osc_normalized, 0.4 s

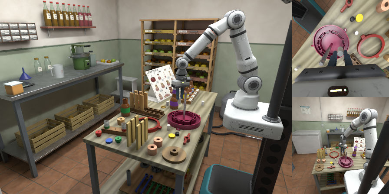R 454 179 205, 0 1 -100, 64 77 0, 21. Base. Camera 135 1318 647, 42 -84 -35, -90 -45 0

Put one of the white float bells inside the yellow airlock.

[0.257, -0.467, 0.256, 0.000, 0.000, 0.000, 0.65, 0.000, 0.000, 0.000]
